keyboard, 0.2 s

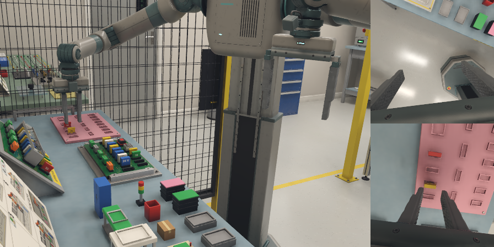R -426 440 1368, 0 100 0, 88 0 48, 39. L 265 215 820, 0 100 0, -86 0 52, 128. Base. Camera 514, 1 30 95, 100 -4 0

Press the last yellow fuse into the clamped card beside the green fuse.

R> a3 f2 w2
